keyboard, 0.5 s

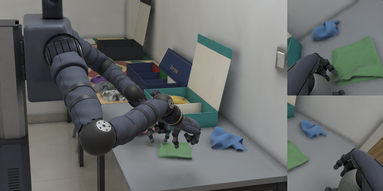R 160 630 1413, -1 96 27, 94 -8 34, 29, tips 15 16 125, 15 77 126, 6 43 74, -10 40 66, -21 39 59. L 80 726 1663, 3 99 -14, -97 0 -25, 24, tips 15 -19 125, 15 -74 126, 6 -43 74, -10 -40 66, -22 -39 59. Base. Camera 1556, 1 31 95, 100 -2 0

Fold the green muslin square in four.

R> x1 L> d5 r30 s10 i1 e15
